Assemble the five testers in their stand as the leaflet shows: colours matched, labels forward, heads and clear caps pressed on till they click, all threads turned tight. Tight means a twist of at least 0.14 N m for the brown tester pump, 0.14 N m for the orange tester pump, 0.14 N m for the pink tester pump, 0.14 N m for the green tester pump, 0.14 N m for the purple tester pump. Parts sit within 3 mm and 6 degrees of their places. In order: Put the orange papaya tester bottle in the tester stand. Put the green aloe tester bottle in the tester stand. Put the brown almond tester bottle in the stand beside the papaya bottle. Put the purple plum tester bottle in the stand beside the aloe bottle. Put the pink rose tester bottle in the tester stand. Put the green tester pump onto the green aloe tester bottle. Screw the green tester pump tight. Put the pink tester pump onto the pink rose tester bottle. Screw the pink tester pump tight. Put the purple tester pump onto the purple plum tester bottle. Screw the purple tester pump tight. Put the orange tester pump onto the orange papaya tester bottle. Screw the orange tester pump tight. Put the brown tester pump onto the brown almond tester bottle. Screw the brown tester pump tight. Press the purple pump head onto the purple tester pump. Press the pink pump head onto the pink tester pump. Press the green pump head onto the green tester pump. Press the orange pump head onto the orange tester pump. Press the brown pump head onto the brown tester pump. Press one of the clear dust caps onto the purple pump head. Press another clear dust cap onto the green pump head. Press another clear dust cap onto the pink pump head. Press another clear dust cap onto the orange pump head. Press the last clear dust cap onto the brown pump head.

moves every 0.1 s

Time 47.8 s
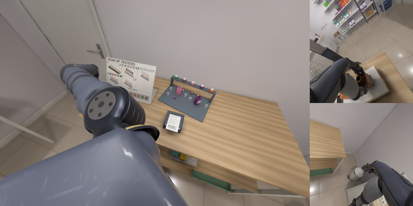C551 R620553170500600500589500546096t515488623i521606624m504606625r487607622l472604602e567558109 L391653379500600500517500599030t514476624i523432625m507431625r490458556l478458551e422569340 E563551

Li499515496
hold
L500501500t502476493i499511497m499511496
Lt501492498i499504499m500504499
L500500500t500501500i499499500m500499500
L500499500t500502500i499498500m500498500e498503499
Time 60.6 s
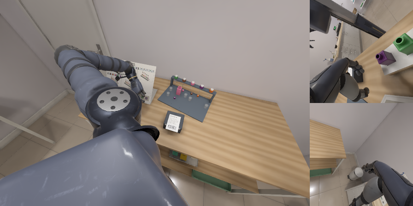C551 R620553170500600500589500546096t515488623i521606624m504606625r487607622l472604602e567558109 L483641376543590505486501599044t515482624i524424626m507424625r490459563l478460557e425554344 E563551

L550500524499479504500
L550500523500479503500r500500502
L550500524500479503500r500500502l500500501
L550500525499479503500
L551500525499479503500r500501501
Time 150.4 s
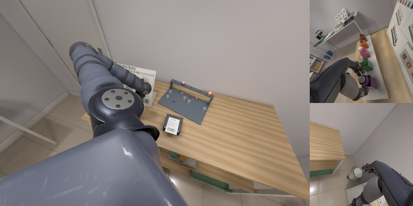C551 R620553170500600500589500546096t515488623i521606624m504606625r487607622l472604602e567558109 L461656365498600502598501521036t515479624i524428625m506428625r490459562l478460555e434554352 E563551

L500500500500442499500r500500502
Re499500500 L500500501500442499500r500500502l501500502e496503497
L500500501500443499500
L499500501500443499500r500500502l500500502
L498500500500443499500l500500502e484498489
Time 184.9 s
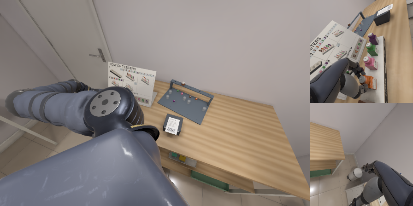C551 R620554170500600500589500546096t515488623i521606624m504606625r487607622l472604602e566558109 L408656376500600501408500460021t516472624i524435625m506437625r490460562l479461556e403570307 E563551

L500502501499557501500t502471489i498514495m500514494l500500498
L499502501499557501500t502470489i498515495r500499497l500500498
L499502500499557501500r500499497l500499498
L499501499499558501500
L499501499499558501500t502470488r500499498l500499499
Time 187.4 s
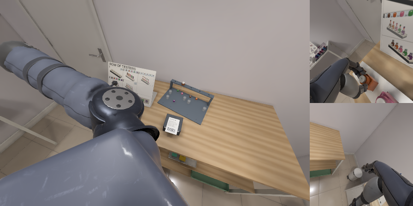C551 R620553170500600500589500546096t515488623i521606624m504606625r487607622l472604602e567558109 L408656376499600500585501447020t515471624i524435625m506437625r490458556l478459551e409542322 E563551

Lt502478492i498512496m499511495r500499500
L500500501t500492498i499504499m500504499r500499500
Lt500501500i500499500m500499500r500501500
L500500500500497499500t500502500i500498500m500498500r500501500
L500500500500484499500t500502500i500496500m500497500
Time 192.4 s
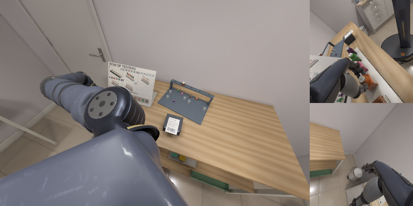C551 R620553170500600500589500546096t515488623i521606624m504606625r487607622l472604602e567558109 L408656376500600501406500534020t515471624i524435625m505437625r490459559l479460554e411572324 E563551

L500501500500554501500
L500501500500554501500r500499498l500499498
L500501499499554501500
L500501500499554501500e506486512
L499501500499553501500t502471489r499499499
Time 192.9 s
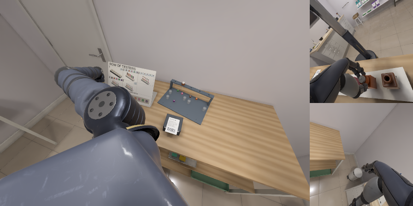C551 R620553170500600500589500546096t515488623i521606624m504606625r487607622l472604602e566558109 L408656376500600500486500599020t516471624i524435625m505437625r490458556l478458551e418569336 E563551

L499501500500553501500
L499501499500554500500
L500502499500554500500
L500502500500553500500e492480492
L499501500500553500500
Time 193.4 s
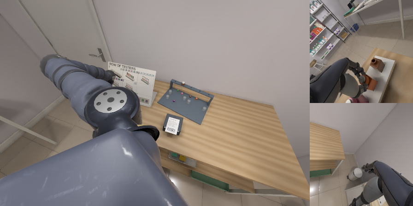C551 R620553170500600500589500546096t515488623i521606624m504606625r487607622l472604602e566558109 L408656376500600500575500566020t515471624i524436625m505437625r490458556l478458551e416558335 E563551

L499501500500553500500e489480485
L499502500500553500500
L500502500500551500500e489481482
L500501500501548500500
L499501501501539500500t498471488m501512494r500499500
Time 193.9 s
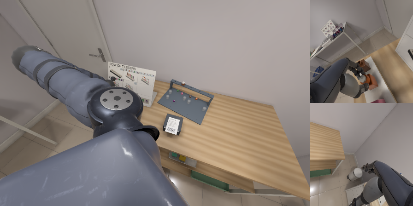C551 R620554170500600500589500546096t515488623i521606624m504606625r487607622l472604602e566558109 L408657376500600500598500480019t519471624i524434626m505440624r490457556l478458551e411547327 E563551

L499502501500528500500e494491488
L500502502500516500500t496470488i498517494m501508496
hold
Lt494471488i498518494
hold
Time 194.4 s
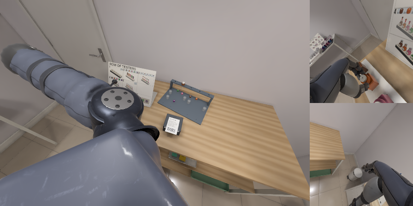C551 R620553170500600500589500546096t515488623i521606624m504606625r487607622l472604602e566558109 L408657376499600500592501461019t520471624i524434626m506440624r490457556l478458551e409545324 E563551

Lt493471488
L500501502t496485495i499509497m500504498
Lt501500500i499500500m500501500
L500500502t500502500i500499500m500499500
Lt500503500i500497500m500497500
L500493501t499503500i500496500m500496500
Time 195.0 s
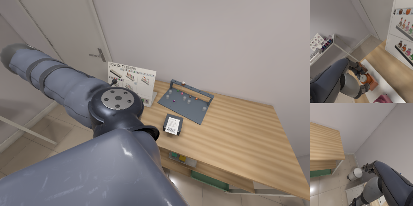C551 R620553170500600500589500546096t515488623i521606624m504606625r487607622l472604602e567558109 L408657376500600500592500461023t520474624i524432626m506439624r490457556l478458551e409544323 E563551

L500481501t498506500i500493500m500489501r500501502l500501501
L508472500500502500500t497505500i500495500r500500504l501503503
L524471500500505500500t496504500i500498500m501493501r500501504l501502505
L540476502500508500500r500503504e501490498
L550483503500510500500r500503504l500500502e504498506
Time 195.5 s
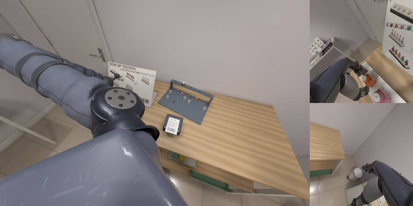C551 R620553170500600500589500546096t515488623i521606624m504606625r487607622l472604602e567558109 L418644377499600500589500455037t516479624i524426626m506428625r490458560l479461555e409537321 E563551

L555488504500511500500t499500500m500499500r500501504l500499503e506502512
L556490504500511500500r500500504e508504517
L557490504500511499500r500500502l500500503e511505520
L557490505500511499500r500500502e512508522
L556490506500511500500e514512524
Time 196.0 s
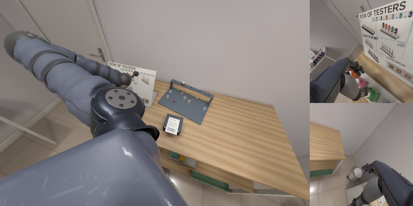C551 R620553170500600500589500546096t515488623i521606624m504606625r487607622l472604602e567558109 L447638378500600500578500438038t516479624i524427626m506427625r490460565l478461559e414539329 E563551

L556489509500511500500e517513526
L555491511500510500500l501500501e520513528
L554491514500510500500e522515528
L554491517500509500500e524516528
L554492519500509500500e528517528
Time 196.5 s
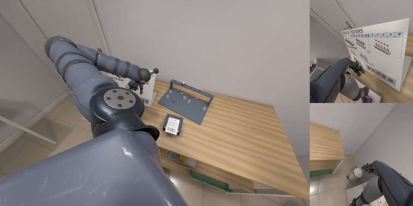C551 R620553170500600500589500546096t515488623i521606624m504606625r487607622l472604602e567558109 L477633385499600500565501424038t516479624i524427626m506427625r490460566l479461560e425547344 E563551

L553493521500508500500
L552493523500508499500
L551493525500507499500
L550493526500507500500
L550493526500507500500
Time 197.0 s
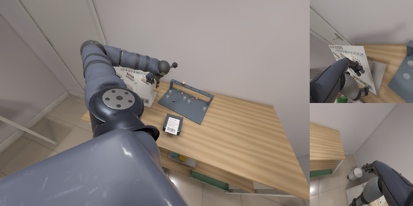C551 R620553170500600500589500546096t515488623i521606624m504606625r487607622l472604602e567558109 L504629398500600500554500416038t516479624i524427626m506427625r490460566l479461560e444555358 E563551

L550493526500507500500
L550493526501507500500
L550493526501507499500
L550493527501507499500e543506510
L550493527501507500500
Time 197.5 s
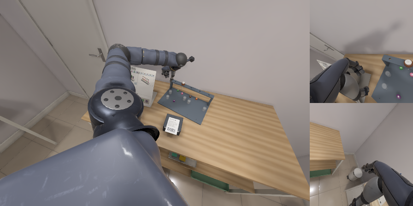C551 R620553170500600500589500546096t515488623i521606624m504606625r487607622l472604602e567558109 L531626412500600499543499410038t516479624i524427626m506427625r490460566l479461560e466561365 E563551

L550493527501507500500
L550494526501506500500
L548500526501506500500
L547510525501507499500
L538525521501506499500
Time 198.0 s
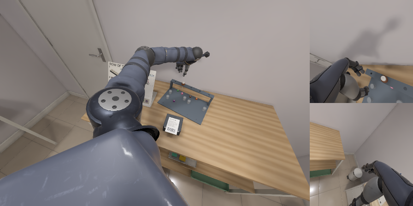C551 R620553170500600500589500546096t515488623i521606624m504606625r487607622l472604602e567558109 L554624425499600499533500405038t516479624i524427626m506427625r490460566l479461560e493564365 E563551

L523541513
L509546506501501500500
L501539503
L498525501
L498511500
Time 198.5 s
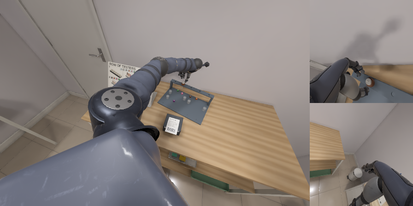C551 R620553170500600500589500546096t515488623i521606624m504606625r487607622l472604602e566558109 L563643429499600499528500404038t516479624i524427626m506427625r490460566l479461560e506573360 E563551

hold
hold
hold
L500510501t499502500i500498500m500498500
L501519501
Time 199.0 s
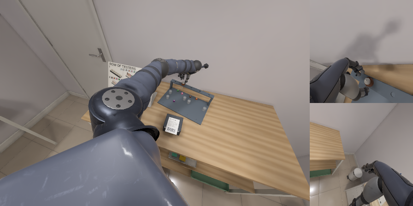C551 R620553170500600500589500546096t515488623i521606624m504606625r487607622l472604602e567558109 L563646430500600500529500404038t515480624i524427626m506427625r490460566l479461560e507574360 E563551

L502523500i500499500
L501520500
L500512500
hold
hold
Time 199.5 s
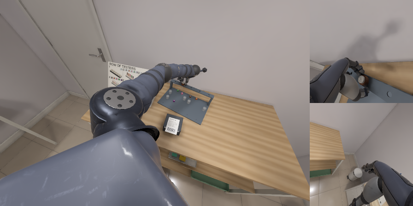C551 R620553170500600500589500546096t515488623i521606624m504606625r487607622l472604602e567558109 L563654430500600500528500404041t515481624i524425626m506425625r490460566l479461560e511578357 E563551

hold
Lt500496500i500505500m500504500
Lt500495500i500506500m500505500
Lt500495500i500506500m500505500
Lt500496500i500506500m500505500
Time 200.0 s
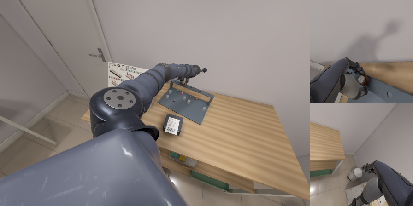C551 R620553170500600500589500546096t515488623i521606624m504606625r487607622l472604602e567558109 L563654430500600500528500404032t515477624i524431626m506430625r490460566l479461560e511578357 E563551

Lt500496500i500506500m500505500
L500500500i500506500m500505500
Lt500496500i500506500m500505500
Lt500501500i500501499m500505500
Lm500505500
